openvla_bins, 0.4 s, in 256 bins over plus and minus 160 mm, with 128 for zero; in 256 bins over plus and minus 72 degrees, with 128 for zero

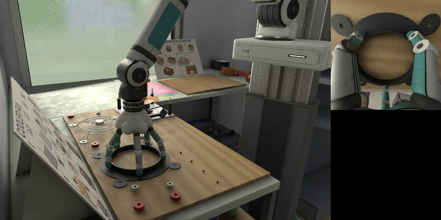R -91 137 788, -1 94 33, -38 30 -87, 150, tips 0 -83 147, 79 -26 147, 49 67 147, -49 67 147, -78 -26 147. Base. Camera 1243, 1 -94 -33

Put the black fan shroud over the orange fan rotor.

128 120 125 128 128 128 217 128 129 128 127 129 128 127 128 128 128 128 128 128 128 128 128 128 128
